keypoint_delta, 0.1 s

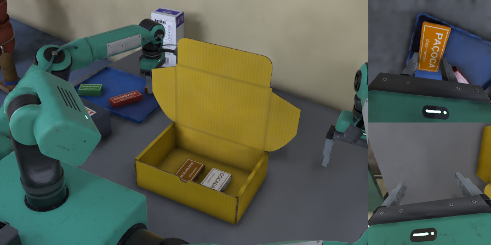R 360 622 722, 0 100 0, -87 0 49, 110. L -106 813 1392, 1 100 0, -37 1 -93, 47. Base. Camera 838, 0 57 82, 100 0 0

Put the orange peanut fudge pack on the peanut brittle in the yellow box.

R500500500 L500500500502500504499500496 B500500500
